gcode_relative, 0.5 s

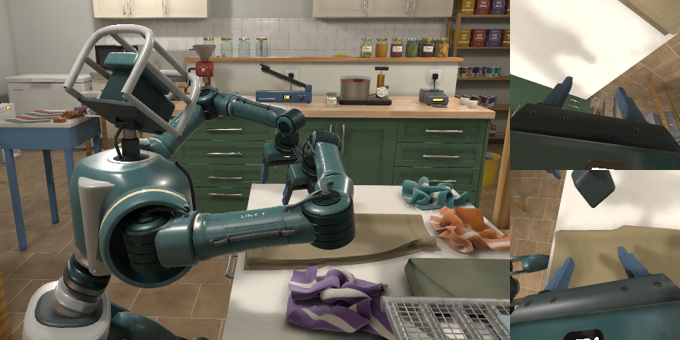R 450 56 901, -1 56 -83, 100 1 0, 80. L 450 245 903, -1 47 -88, -100 0 0, 79. Base. Camera 9 -1003 1312, 27 92 -28, 96 -28 0

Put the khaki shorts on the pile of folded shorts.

M100 (base) 16.5 -1.2 -14.7
